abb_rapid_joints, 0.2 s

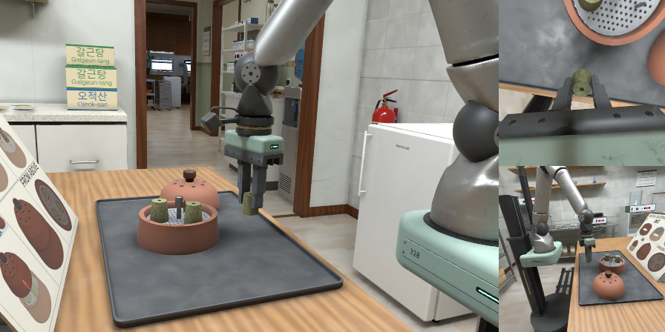R joints 27 18 -7 129 4 33 -54, 360 -208 73, 0 0 -100, 30 -96 0, 28. Torso joints 457. Camera 631 460 298, -36 -91 -22, -93 36 5
MoveAbsJ [26.9,18.2,-7.0,128.8,4.1,33.3,-54.2], vmax, fine, tool0;
g_MoveTo 27.7;
Set_torso [457.2];

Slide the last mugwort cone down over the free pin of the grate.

MoveAbsJ [26.5,21.0,-6.3,120.0,3.7,39.2,-54.5], vmax, fine, tool0;
g_MoveTo 24.4;
